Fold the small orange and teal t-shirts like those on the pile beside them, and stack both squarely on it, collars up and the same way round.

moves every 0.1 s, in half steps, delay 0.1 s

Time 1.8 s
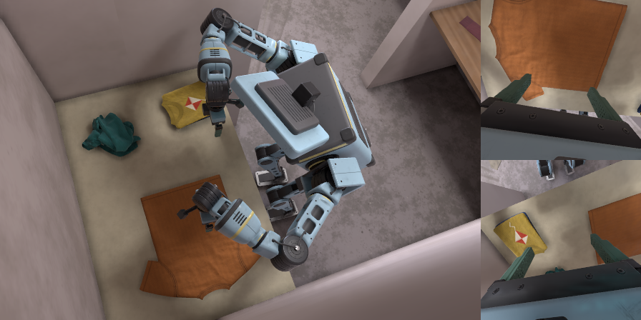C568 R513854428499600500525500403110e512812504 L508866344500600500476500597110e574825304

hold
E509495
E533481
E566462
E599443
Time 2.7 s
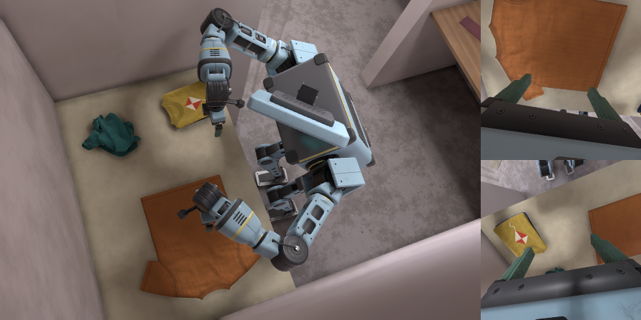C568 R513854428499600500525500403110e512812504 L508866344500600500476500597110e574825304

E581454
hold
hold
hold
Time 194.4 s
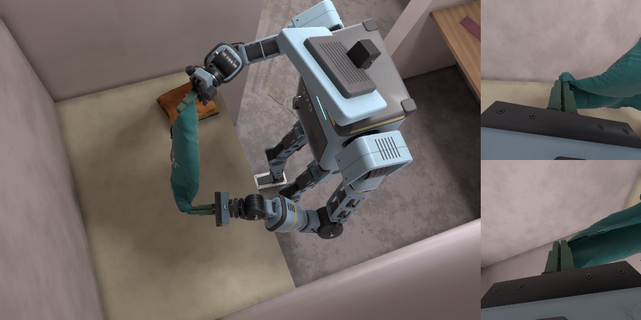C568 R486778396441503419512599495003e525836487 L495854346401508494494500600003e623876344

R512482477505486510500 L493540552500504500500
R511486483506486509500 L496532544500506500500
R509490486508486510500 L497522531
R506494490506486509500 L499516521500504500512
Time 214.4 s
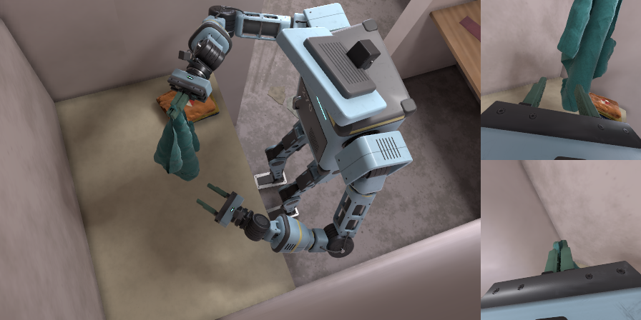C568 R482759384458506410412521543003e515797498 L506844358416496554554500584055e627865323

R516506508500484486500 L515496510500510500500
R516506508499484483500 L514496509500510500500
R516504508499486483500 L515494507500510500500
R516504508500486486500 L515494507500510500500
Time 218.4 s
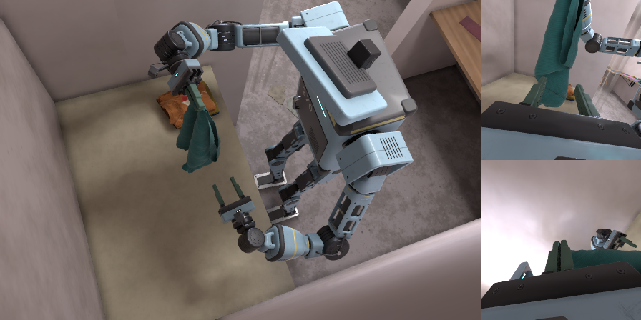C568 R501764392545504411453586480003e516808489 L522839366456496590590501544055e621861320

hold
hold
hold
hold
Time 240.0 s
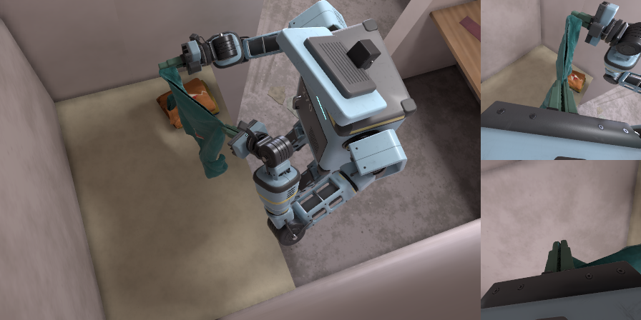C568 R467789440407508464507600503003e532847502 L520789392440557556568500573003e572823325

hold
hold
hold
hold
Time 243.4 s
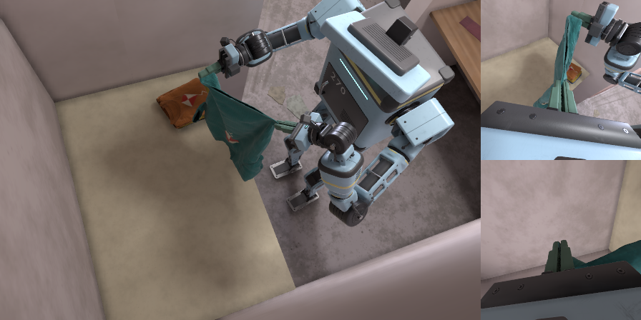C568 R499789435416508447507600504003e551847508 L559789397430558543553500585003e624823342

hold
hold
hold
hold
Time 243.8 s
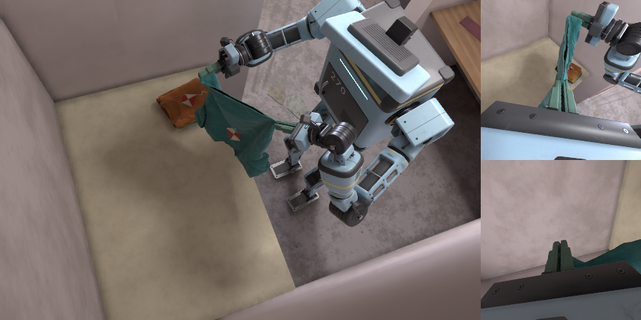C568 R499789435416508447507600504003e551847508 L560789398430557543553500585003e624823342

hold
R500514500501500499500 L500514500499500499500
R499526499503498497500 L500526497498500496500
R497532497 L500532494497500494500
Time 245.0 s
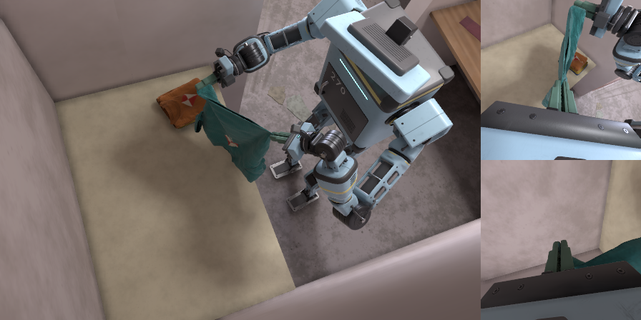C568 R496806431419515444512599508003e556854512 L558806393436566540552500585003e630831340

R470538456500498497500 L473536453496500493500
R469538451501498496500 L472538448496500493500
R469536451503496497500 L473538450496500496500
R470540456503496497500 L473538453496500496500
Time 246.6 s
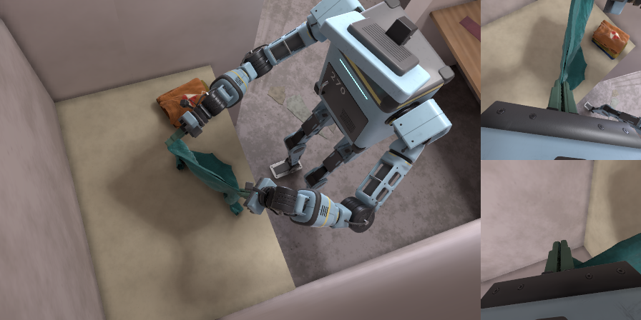C568 R472841394429527435519596518003e554847489 L535842355449580532553500585003e632832340

R476542461501496496500 L476542461
R485526478503496497500 L487526476497500497500
L497510492
R500498503500500500500
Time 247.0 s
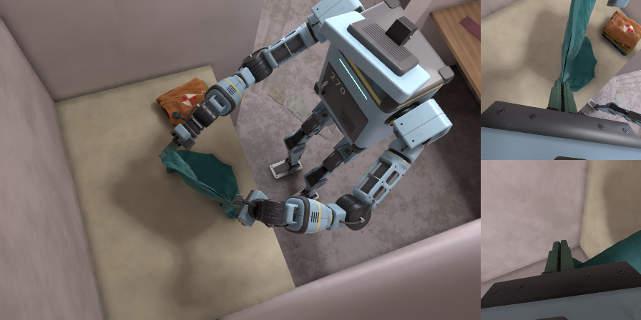C568 R468849387432529433521596521003e553843484 L531849348452582530553500585003e630831341

hold
hold
hold
hold
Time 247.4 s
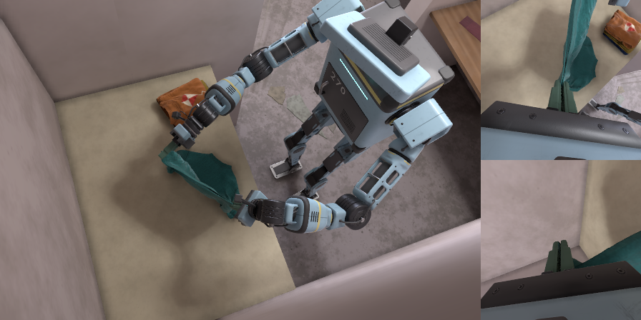C568 R468849387432529433521596520003e553843484 L531849349451582530553500585003e630831341

hold
hold
hold
hold
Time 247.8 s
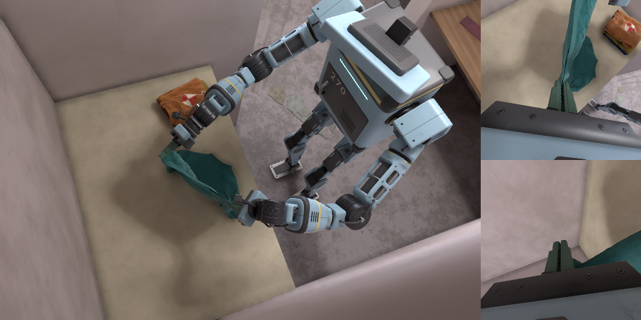C568 R468849387432529433521596520003e553843484 L531849349451582530553500585003e630831341

hold
hold
hold
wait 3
R494510489500498500500 L494510489
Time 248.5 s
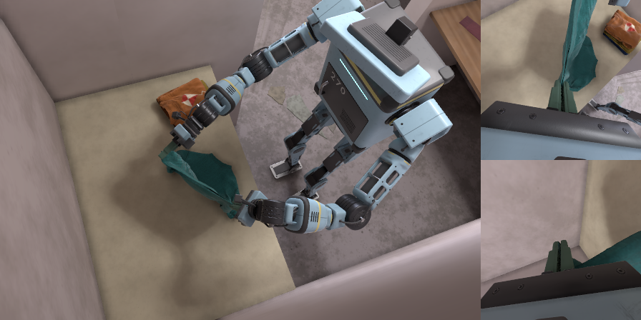C568 R468849387432529433521596520003e553843484 L531849349451582530553500585003e630831341

R488520481501496499500 L488520481499498499500
R484526476501494499500 L485524478
R484524476501494499500 L485524478500500497500
R487526479501494499500 L487524476498500496500
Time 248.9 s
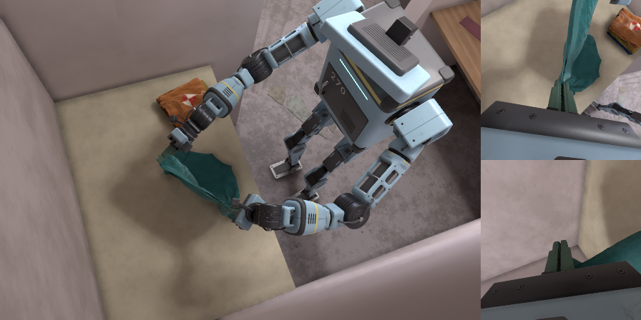C568 R466853383435530431521595522003e551837479 L529853345452583529552500585003e627830342

R488522481 L488522478
R491514489 L493512487
L498504496
hold
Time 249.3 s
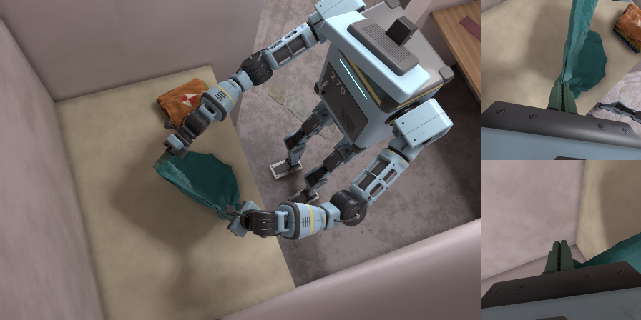C568 R464857380436531429521595523003e551832474 L526857341453584529552500585003e625829343

hold
R499500501
hold
hold
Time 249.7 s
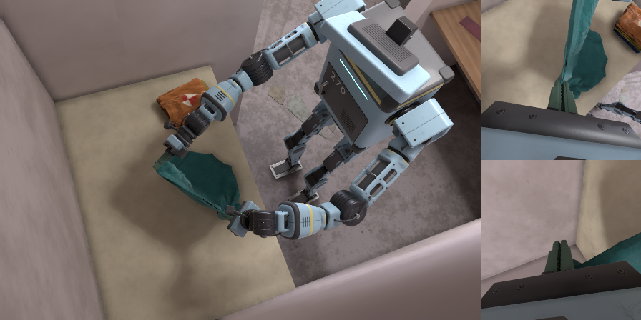C568 R464857380436531429521595523003e551832475 L527857341453584529552500585003e625829343

R501500501 L501500501 B501500500
R503500506 L502500504 B502500501
R504502507 L503500506 B503500502
R506502508 L504500507 B505499503
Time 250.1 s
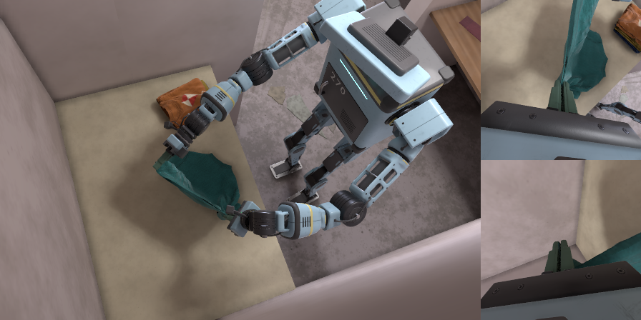C568 R464857380436531429521595523003e550834476 L527857341453584529552500585003e626829343

R507500513 L506500508500502500500 B506499503
R507500515500502500500 L506500511 B507499503
R510502518 L509500514 B509499504
R513500518500502500500 L512500514500502500500 B510498505
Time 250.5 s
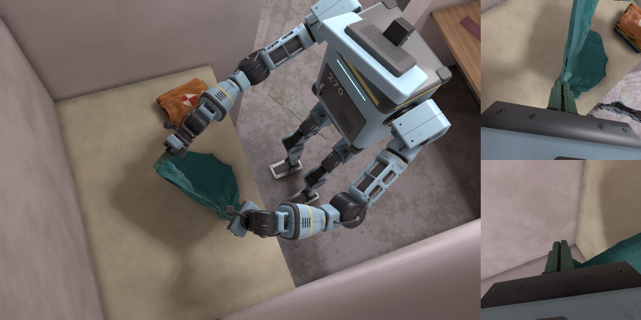C568 R464857380437531429521595523003e549837478 L526857341453584528552500585003e625830341

R513500521 L512500517 B511498506
R516502524500502500500 L512500520500502500500 B512498506
R517500525500502500500e514534525 L514500520500504500500 B513499506
R518500527500504500500 L516502521 B513498507
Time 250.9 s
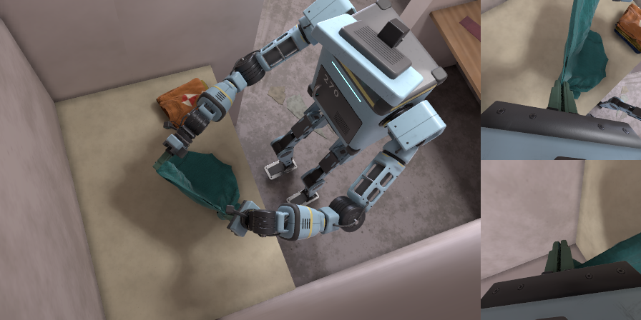C568 R463857380437531429521595523003e544846481 L526857341453584528552500586003e625834338

R518500527 L516500521501504499500 B514498507
R518500530500502500500 L515500524 B515498508
R519502531500504500500 L515498524500504500500 B516498508
R522504532 L517502523 B516498508
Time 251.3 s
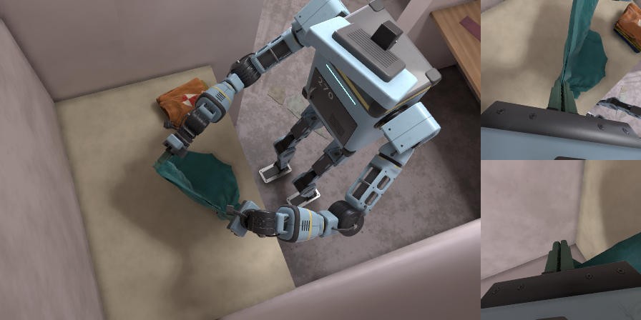C568 R463857380437531429521595523003e541852482 L526857342453584528552500586003e625836335

R522500532500504500500 L518500525500504500500 B516498508
R522498532 L518500527 B516498508
R523500533500504500500 L517498528500504500500 B517497509
R520502533 L519502526 B517497509
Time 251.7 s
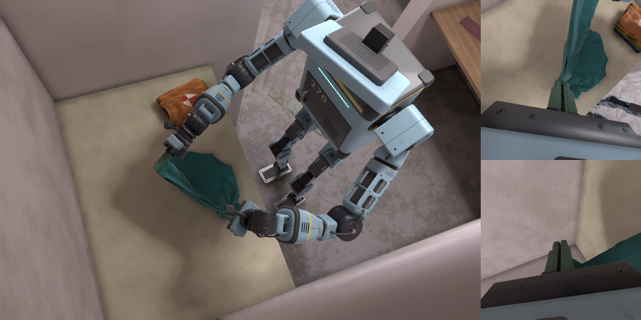C568 R464857380437531429521595523003e536858484 L526857341453584528552500586003e624839331

R521502532501502499500 L517500525500504500500 B516498508
R521500532501504499500 L517500525500504500500 B516498508
R524500530 L518500524502504499500 B515498508
R521500530500504500500 L517500522502504499500 B515498508
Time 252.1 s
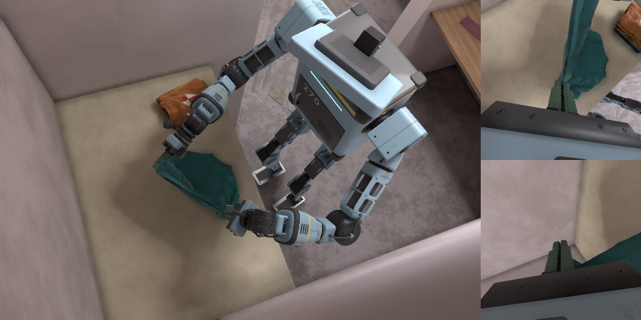C568 R463857380437531429521595523003e533861485 L526857341453584528552500585003e624840329

R518500530 L515498524 B515498507
R518500527500502500500 L514500522500502500500 B514498507
R516502526500502500500 L514502520500504500500 B513498506
R518500524500502500500 L515500518 B512498506
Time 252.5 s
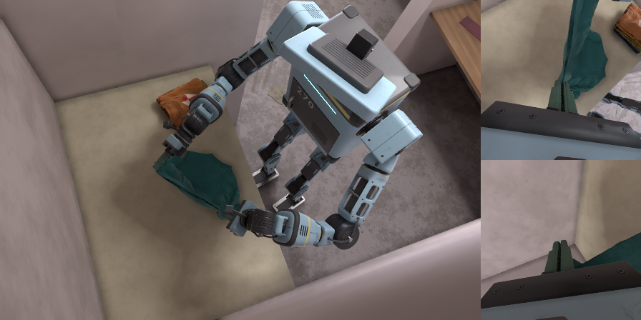C568 R463857380437531429521595523003e528865486 L526857341453584529552500585003e622842325

R515498521500502500500 L512498518500502500500 B511498506
R514500520500502500500 L510500515500502500500 B510499505
R512500518500502500500 L508500514500502500500 B509499504
R510500515501502502500 L510500512500502500500 B508499504
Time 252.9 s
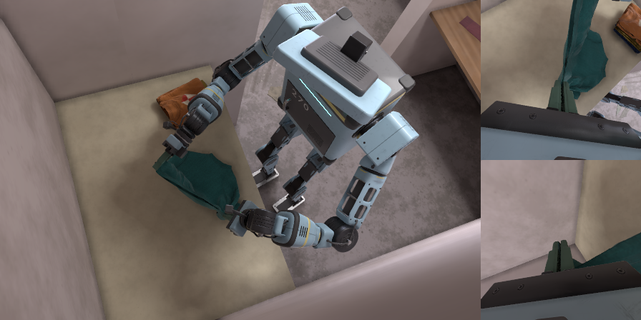C568 R463857381437531429521595523003e525867486 L526857341453584528552500585003e622844324

R507500512 L509500511 B506499504
R506502511500502500500 L506500508 B505499503
R506500508 L505498506 B504499502
R504498505
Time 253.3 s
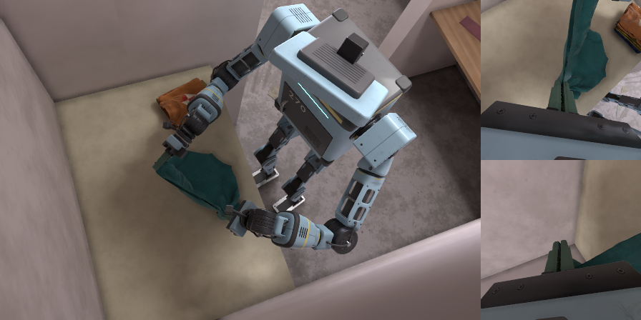C568 R463857380437531429521595523003e524867486 L526857341453584528552500586003e622844323

L501500502
R501500502
hold
hold
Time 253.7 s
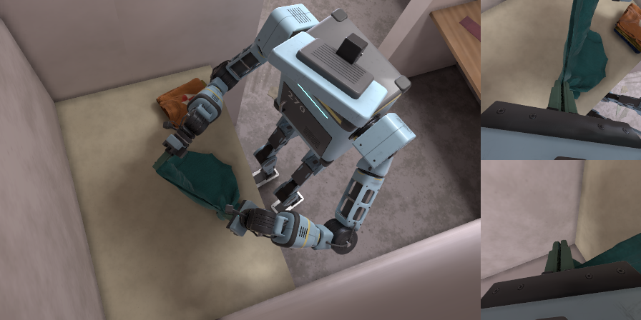C568 R463857381437531429521595523003e524868486 L526857342453584528552500586003e622844323

hold
hold
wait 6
R502500503 L501500502 B501500500
R505500506 L504500505 B503499501
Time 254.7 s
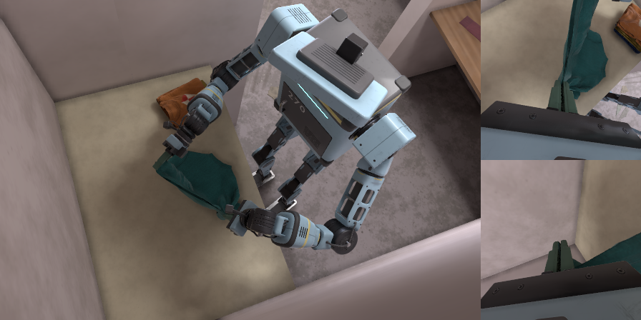C568 R463857381437531429521595523003e524868487 L526857342453584528552500586003e622844323

R507500509500502500500 L506500508 B505499503
R511500514 L509500511500502500500 B507498504
R513502517500502500500 L513502513 B510498505
R516500521500502500500 L514500515500502500500 B512497506
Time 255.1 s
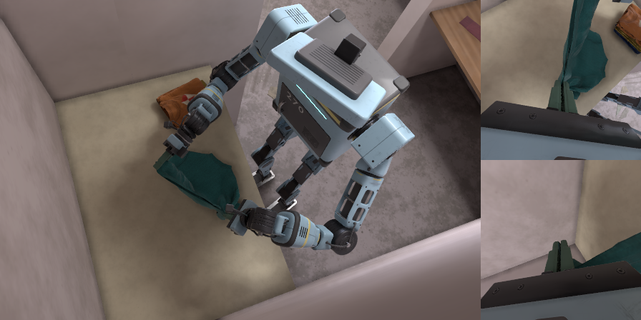C568 R464857381437531429520595523003e522869487 L526857342453584528552500586003e622845322

R517502522 L515500516500504500500 B513497506
R518500524500504500500 L516500518 B513497506
R520502527 L518500521500502500500 B514497507
R525500527500504500500 L518500521500504500500 B515496508
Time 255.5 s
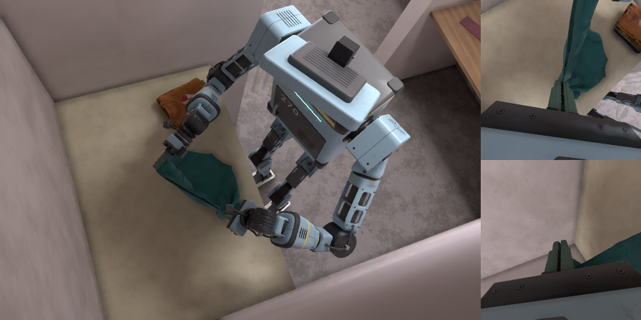C568 R463857381436531429521595523003e520870487 L526857342453584528552500586003e621846320

R522500526 L517500520 B515496508
R519502526502502499500 L517500520502502499500 B514496507
R520500525500502500500 L518500519502504499500 B514497507
R522500524500504500500 L517500517 B513497506
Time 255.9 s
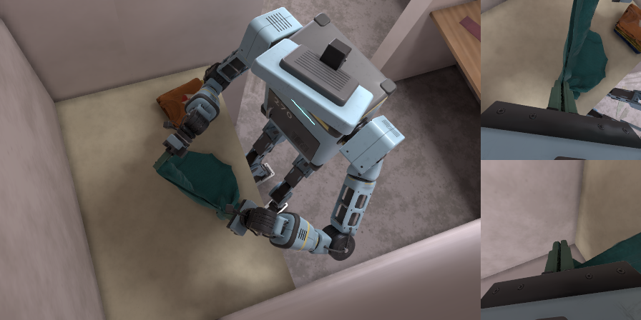C568 R463857381437531429521595523003e516872488 L526857342453584528551500586003e620847318

R518500522 L514500517500502500500 B512497506
R514500517500502500500 L513500515500502500500 B510498505
R510500515 L511500512 B508498504
R510498510 L508500509 B506499503
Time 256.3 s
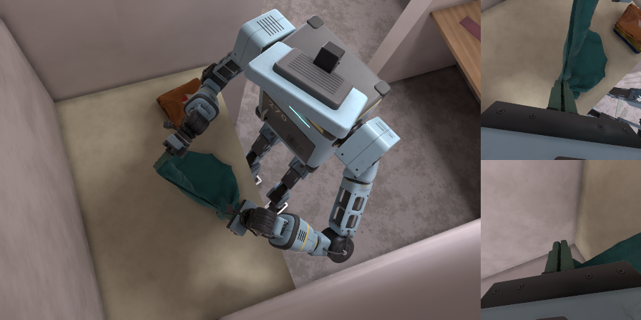C568 R463857381437531429521595523003e513873488 L526857342453584529552500586003e619848316

R506500508 B504499502
L503500501
R501500502500502500500
L501498502
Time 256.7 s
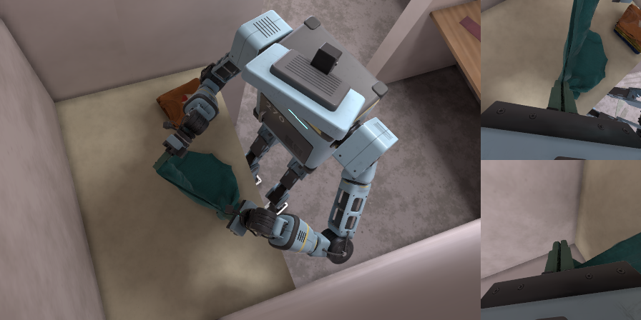C568 R463857381437531429521595523003e513873488 L526857342453584528551499586003e619848315

hold
hold
hold
hold
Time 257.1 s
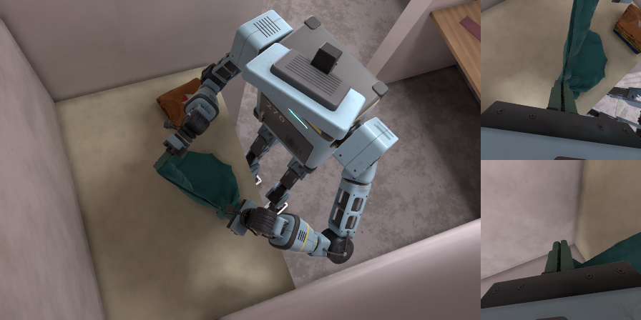C568 R463857381436531429521595523003e513873488 L526857342453584528551500586003e619848315

hold
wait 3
R490520485502498499500 L492520484496500498500
R481540467505494497500 L481542467492500496500
R476550461505494497500 L476550461492500496500
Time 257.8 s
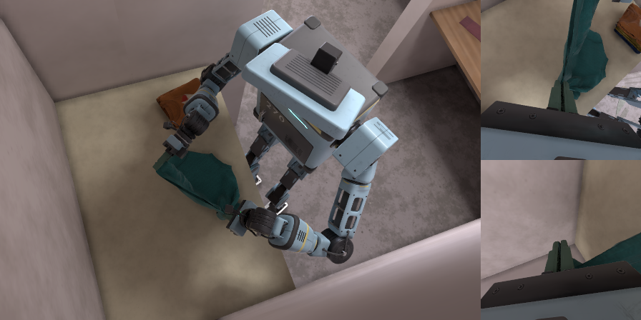C568 R462860379438532429521595524003e512873486 L525860340454585527551501586003e618848316

R476546461505494497500 L478546460494500494500
R480546463504494495500 L480546463491500494500
R478542464504494495500 L479544466491500494500
R479544466505494497500 L481544465492500496500
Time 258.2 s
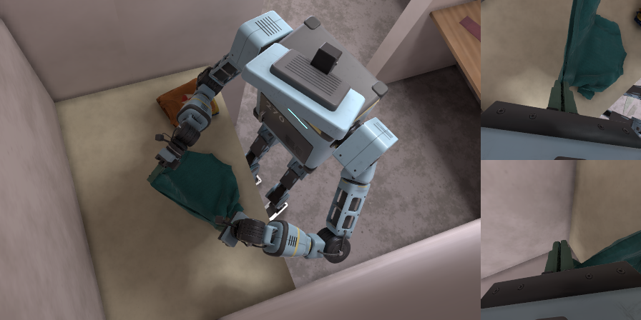C568 R457870370442536427523593528003e508872480 L520870331458588522552503585003e615848316

R478542467505494497500 L480542463492500496500
R479542466505494497500 L481542465492500496500
R481540467505494497500 L481540467492500496500
R480540470507494496500 L481540467491500494500
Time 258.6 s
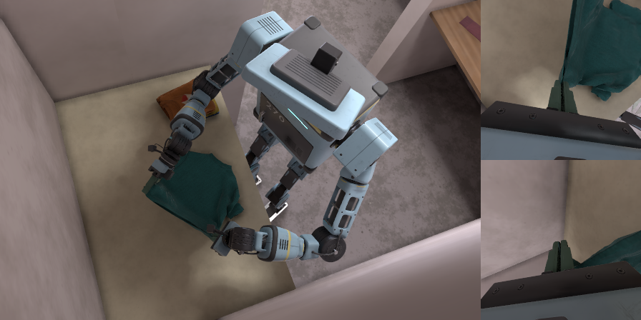C568 R452880362446540426523592533003e505870474 L516880324461591517552506585003e611848317

R482538469507494496500 L482538469491500494500
R482536469505494497500 L483536468491498497500
R483536471503494498500 L483536468492498498500
R481534472503496498500 L482534469493498497500
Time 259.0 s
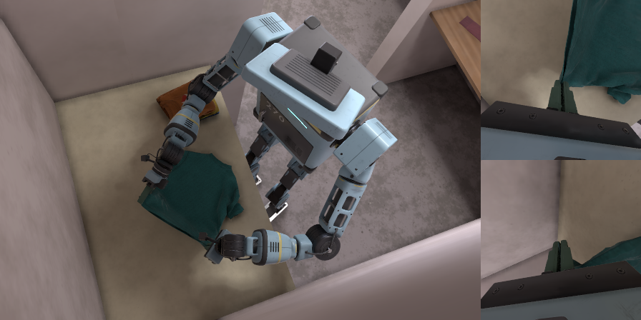C568 R448888355451545425524589538003e501867468 L511888317465593511552510585003e607848319

R481534472503498498500 L483534471493498497500
R481532472503496498500 L483534471491500497500
R482534473505496497500 L483534471491500497500
R482532473505496497500 L484532472493498497500
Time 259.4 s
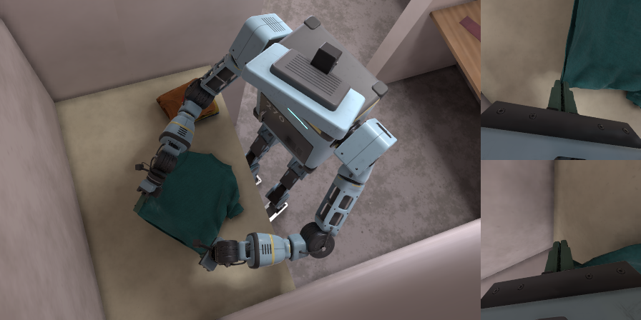C568 R444896349454547425524588541003e498864460 L507896310467594506552513584003e601847320

R484532472505496497500 L484532472493498497500
R482532473503496498500 L485530474492498498500
R483530475503496498500 L487530473491498497500
R484528477505498497500 L485528474492500496500
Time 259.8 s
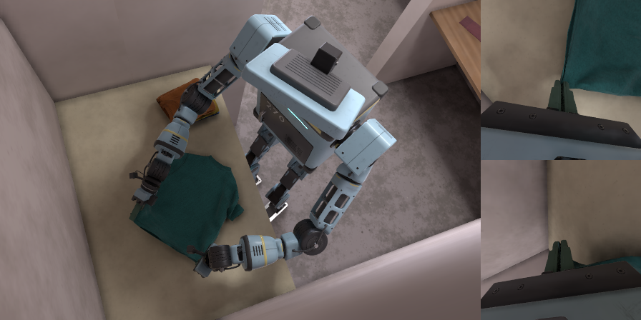C568 R441903343458551425525586544003e495858451 L504903304469595500551516584003e595846323

R484528477505498497500 L485526474493500497500
R486528476503496498500 L486528476492498498500
R486524478504496499500 L487526477492498498500
R488512489 L493514486
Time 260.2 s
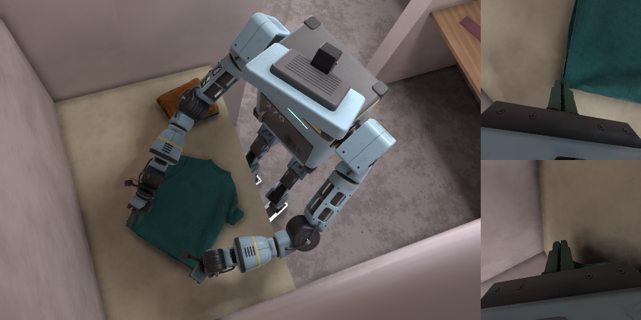C568 R438909338460553425525585547003e494853443 L501908299471596496552519583003e590845325

hold
hold
hold
hold
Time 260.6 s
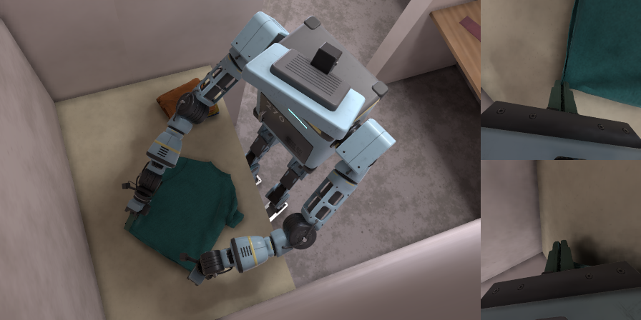C568 R437910337461554426525584548003e493850439 L500910298471596494551521583003e588844326

hold
R500498500500500500508 L499500498499500498510
R500494500500500500519 L498500497500500500523
R500494500 L495500496500500500500
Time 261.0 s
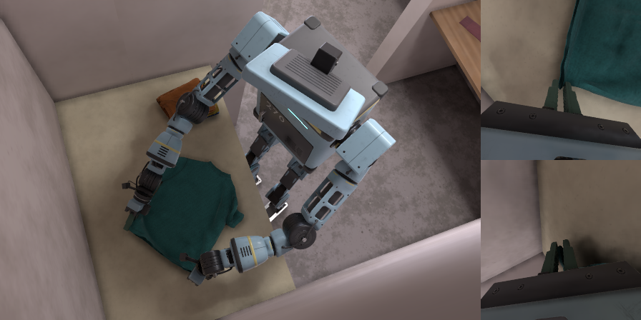C568 R436909337461554426525584548022e493850439 L500910297472596494551521583025e587844326

R500494500 L495498496
R492494503 L496490498
R484494508 L498480497500500500503
R476494514 L498468497
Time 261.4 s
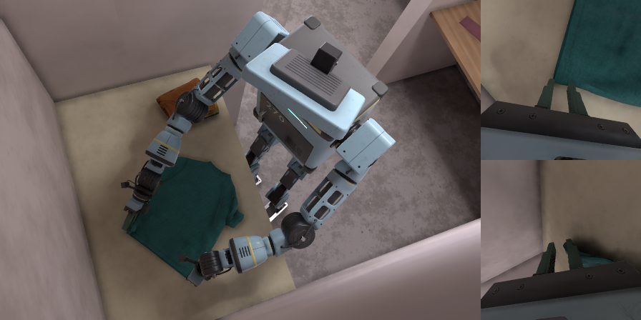C568 R435908338461554426525584548022e492849440 L499908296472596494551521583029e586843326

R469494518500500500503 L499460498
R469492518 L499460498
R479492516502500499500 L501464497500502500500
R491492516506504491500 L500472500499508498500
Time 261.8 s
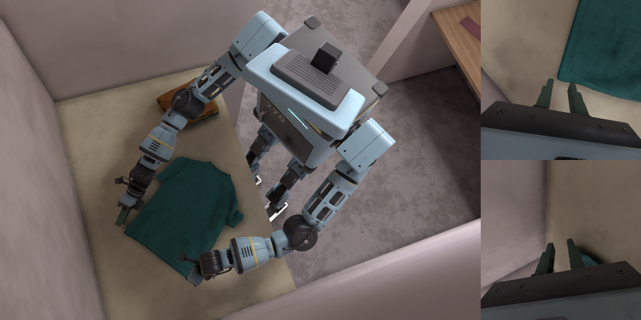C568 R429907341461555426525584548025e489846441 L499901296472596494552521583029e588841324

R503494515513506484500 L501478502497516495500
R513492516517506482500e493502514 L501482504496520493500
R518488517517508482503e492502517 L502484506496520493500
R525488519517508482500 L503484508496522493500
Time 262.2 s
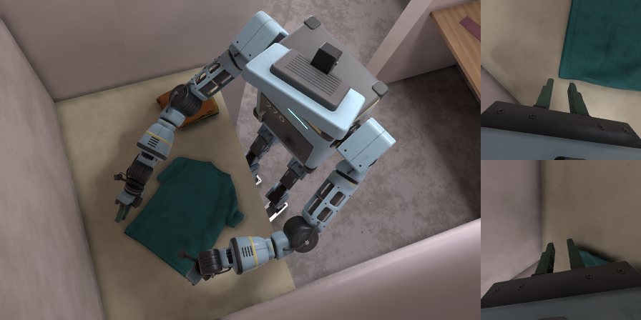C568 R430905344465566433536575555027e486846444 L499896296474596494562521576029e587839322

R532482519517508482500 L504484507494522494500
R541482521517508482500 L506486508494520494500
R548480521517508482500 L505488511496520493503
R554478524517508482500 L504488514496520493500
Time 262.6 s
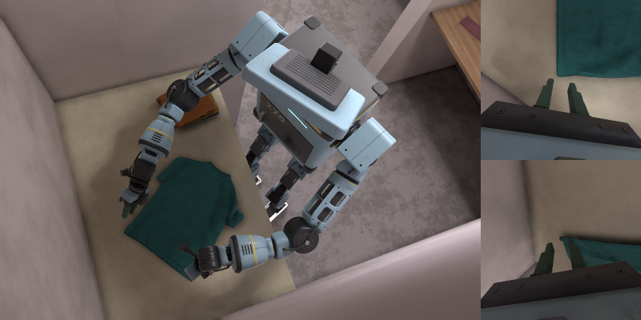C568 R439901350471579446551560561028e483845450 L500892299478597494575520563032e587837321

R562476524517506482503 L506490516497520495500
R568474527517506482500 L508492516497520495500
R577470525516508480504 L507494517496520493500
R584470525517508479500 L506496520494520494500
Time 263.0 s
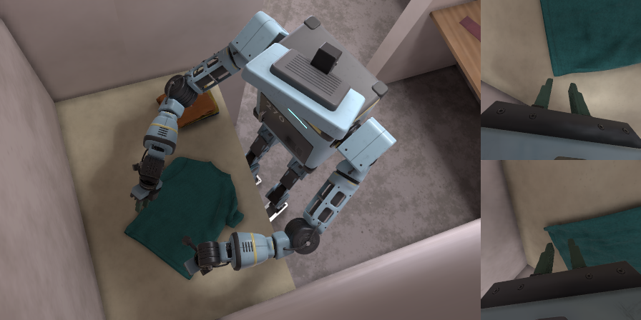C568 R454894356479588458562545564028e482845454 L502890302482598494585519550032e588836321

R583472524517506482500 L506496520495518496500
R553482515509504489500 L505500511498512497500
R519494504
hold
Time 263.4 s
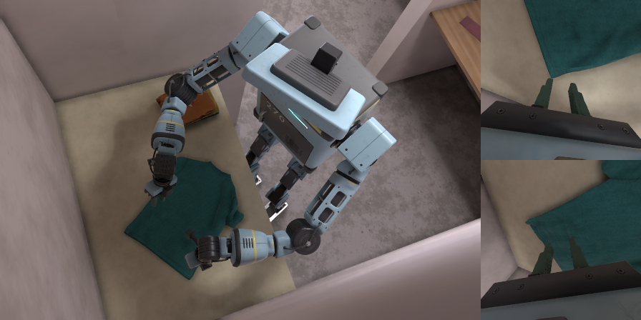C568 R465890359485592465568535564032e482845455 L503890305483598493589518541032e588837320

hold
hold
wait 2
B500500499
B501501493
